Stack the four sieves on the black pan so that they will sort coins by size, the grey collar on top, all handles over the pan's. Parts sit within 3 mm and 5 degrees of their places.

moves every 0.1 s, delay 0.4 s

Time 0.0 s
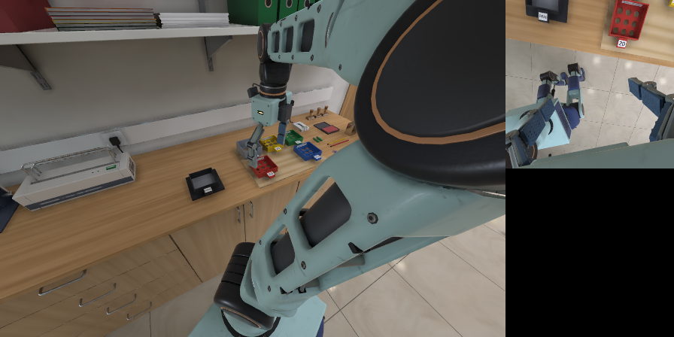C543 R514583355500600500561500580138e531508270

hold
B500499500
B499496500
B497493500
B495489500
B494485500
B493481500
B492478500
B490476500
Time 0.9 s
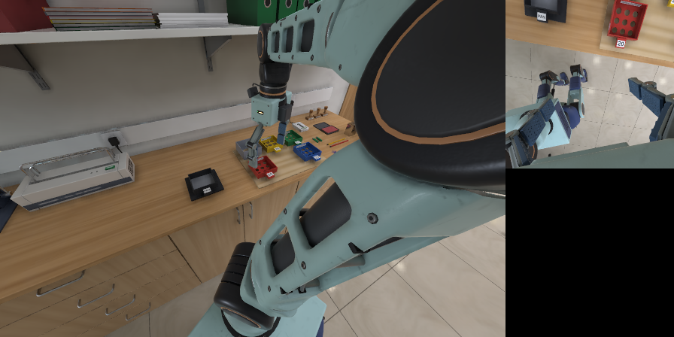C543 R514583355500600500561500580138e532508270

B489473500
B488470500
B488468500
B487466500
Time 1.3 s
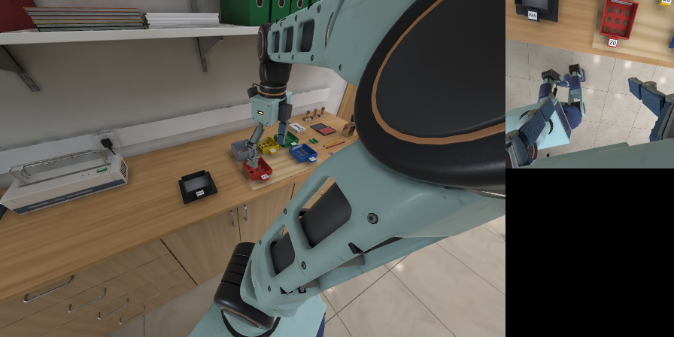C543 R514583355500600500561500580138e533508270

B486465500
B485463500
B486463500
B486462500
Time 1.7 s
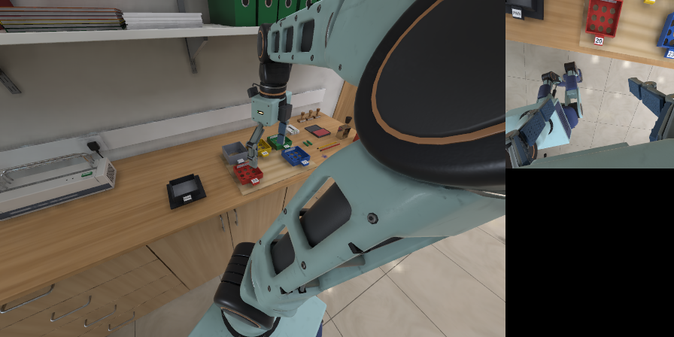C543 R514583355500600500561500580138e531508270

B485462500
B485462500
B485463500
B486464500
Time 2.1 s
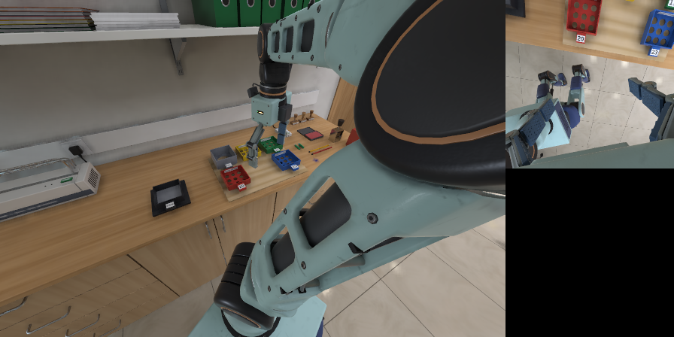C543 R514583355500600500561500580138e533508271

B486465500
B487467500
B488469500
B489471500
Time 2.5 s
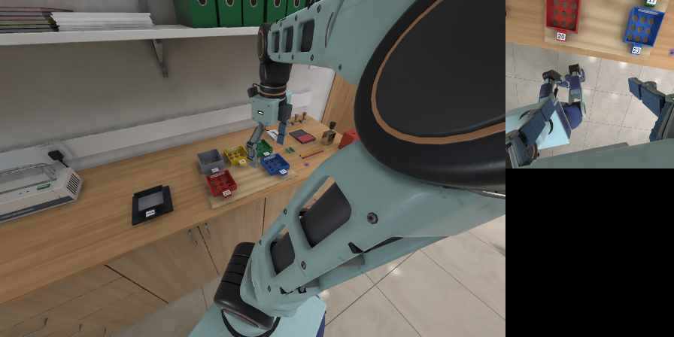C543 R514583355500600500561500580138e531508270

B490474500
B491477500
B492479500
B493483500
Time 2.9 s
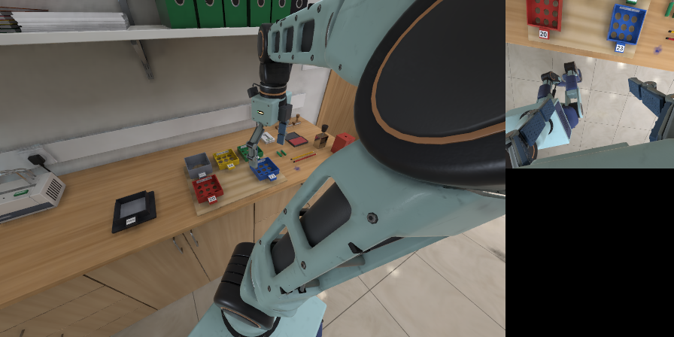C543 R514583355500600500561500580138e531508270

B495486500
B496490500
B497493500
hold
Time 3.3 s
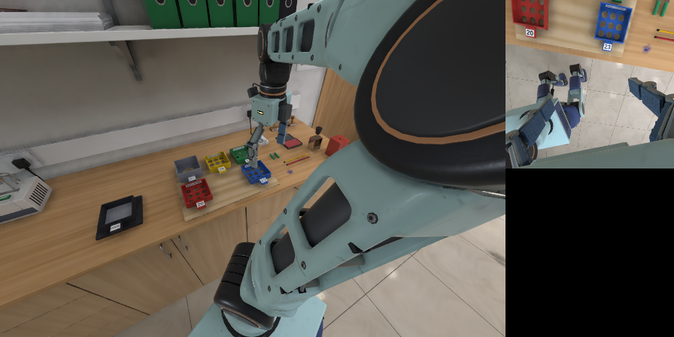C543 R514583355500600500561500580138e531508270

hold
hold
R491504504500501500487
R482509509500503500500
